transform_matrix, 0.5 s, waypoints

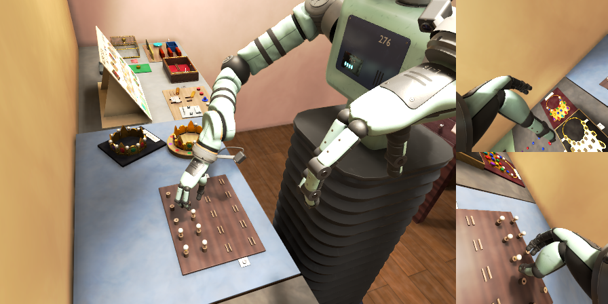R 476 -6 67, 0 1 -100, 89 45 0, 27, tips 12 19 105, 20 59 106, 5 59 105. L 420 374 461, 0 0 -100, -100 0 0, 81, tips 13 10 103, 18 -89 104, 3 -90 105. Base. Camera 615 533 651, -31 -73 -61, -94 34 6
right matrix: -0.451 0.892 -0.005 0.476 0.892 0.451 0.006 -0.006 0.007 -0.002 -1.000 0.067; gripper: 0.027; thumb: 0.012 0.019 0.105; index: 0.020 0.059 0.106; middle: 0.005 0.059 0.105
left matrix: 0.001 -1.000 0.001 0.420 -1.000 -0.001 -0.001 0.374 0.001 -0.001 -1.000 0.461; gripper: 0.081; thumb: 0.013 0.010 0.103; index: 0.018 -0.089 0.104; middle: 0.003 -0.090 0.105
base: 0.000 0.000 0.000

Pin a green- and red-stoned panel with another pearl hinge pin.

right matrix: -0.434 0.901 -0.001 0.478 0.901 0.434 0.002 -0.001 0.002 0.000 -1.000 0.048; index: 0.020 0.059 0.105
left matrix: 0.001 -1.000 0.000 0.420 -1.000 -0.001 -0.001 0.373 0.001 0.000 -1.000 0.462
